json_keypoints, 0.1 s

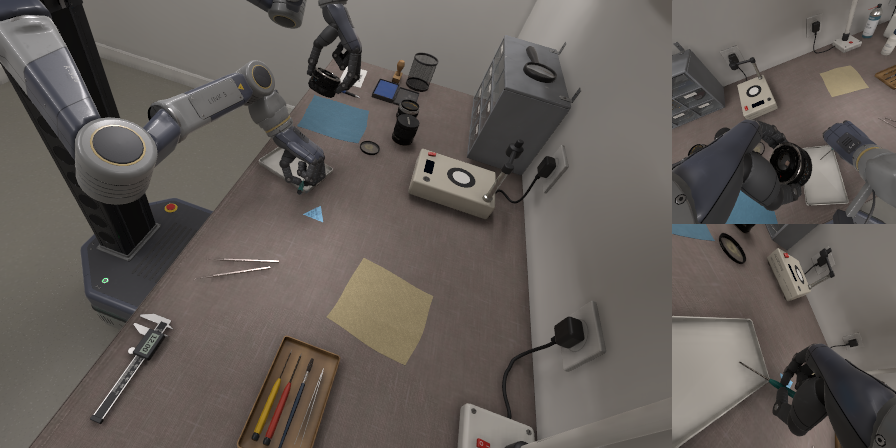R 522 -45 32, 13 -33 -93, 96 26 5, 0, tips 18 35 107, 19 54 109, 7 45 64, -10 43 57, -22 42 52. L 497 111 212, -23 -35 -91, -97 1 24, 54, tips 15 -12 124, 24 -82 126, 6 -80 125, -10 -43 56, -22 -41 51. Camera 685 -605 596, -8 65 -75, 94 30 16
{"right": {"points": [505.6, -4.9, 144.5, 511.9, -47.1, 31.9, 531.2, -41.9, 32.8], "thumb": [18.3, 35.3, 106.9], "index": [19.5, 53.6, 108.6], "middle": [6.6, 44.6, 63.9], "ring": [-9.7, 43.0, 57.2], "little": [-22.1, 41.9, 51.8]}, "left": {"points": [525.1, 152.5, 320.7, 461.6, 111.2, 220.6, 533.3, 110.4, 202.7], "thumb": [15.0, -12.0, 123.9], "index": [23.7, -81.6, 125.7], "middle": [6.2, -80.3, 125.4], "ring": [-9.7, -42.6, 55.5], "little": [-21.9, -41.5, 50.7]}}

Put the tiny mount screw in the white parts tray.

{"right": {"points": [506.3, -7.3, 143.9, 512.6, -49.6, 31.4, 531.9, -44.3, 32.2], "thumb": [18.4, 40.2, 104.9], "index": [19.8, 49.6, 106.3], "middle": [6.5, 44.7, 63.6], "little": [-21.8, 41.9, 51.9]}, "left": {"points": [525.1, 152.5, 321.2, 468.7, 111.2, 219.3, 526.2, 110.6, 204.9], "thumb": [18.3, -53.9, 111.0], "index": [21.6, -59.4, 122.3], "middle": [6.1, -58.3, 118.5], "ring": [-9.8, -42.8, 55.3], "little": [-21.5, -41.5, 50.7]}}
